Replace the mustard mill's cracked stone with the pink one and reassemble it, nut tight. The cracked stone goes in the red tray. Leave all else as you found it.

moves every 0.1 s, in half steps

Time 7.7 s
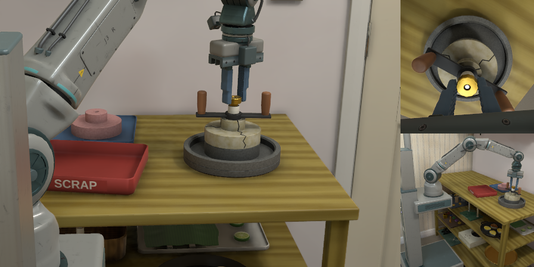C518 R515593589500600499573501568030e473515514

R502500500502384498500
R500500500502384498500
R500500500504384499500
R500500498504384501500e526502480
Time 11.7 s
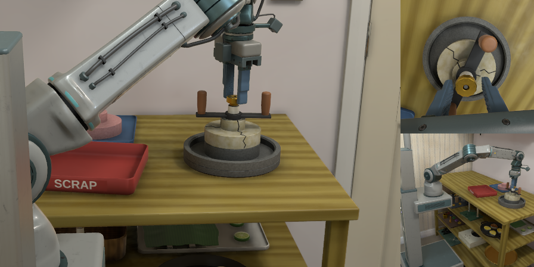C518 R516593589500600500541500409042e497528503

R500500500500616500500
R500500500500616500500e483484503
R498500500500616500500
R500500500500616500500
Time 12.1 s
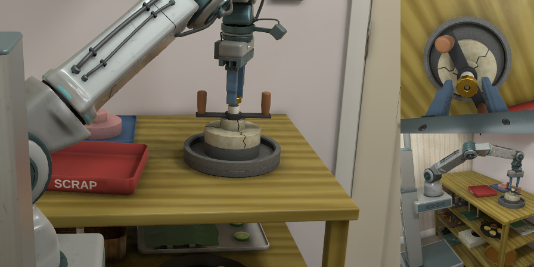C518 R516593589500600500459500409042e493524504

R500498500500616500500
R500500500500616502500e483488507
R500500500500616502500
R500500500500616500500
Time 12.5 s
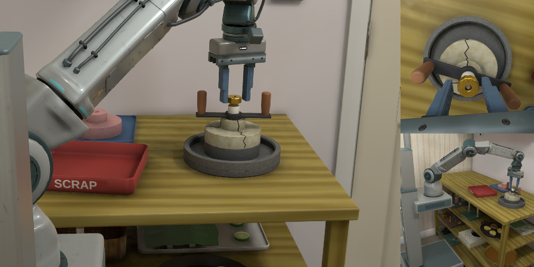C518 R516593589500600500405500469042e489521505

R498498500500616500500
R498500500500616502500e482490509
R500500500500616502500
R500502500500614500500
